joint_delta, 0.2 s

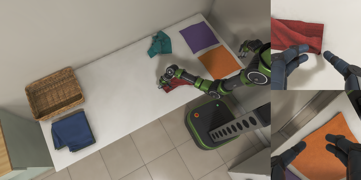R joints -2 -19 105 -26 -53 -137, 394 -246 102, 0 0 -100, -86 51 0, 39, tips 0 -28 145, 12 27 147, -12 27 147. L joints 29 5 73 -34 -70 -100, 423 462 52, 1 -11 -99, -17 98 -11, 30, tips 0 24 146, 12 -23 147, -12 -23 147. Torso joints 814. Base. Camera -62 893 1560, 34 -12 -93, -41 -91 -3

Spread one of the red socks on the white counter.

R500500500500500500501t500500500i500500500m500500500 L507499494507509496501t500500500i500500500m500500500 B500500500
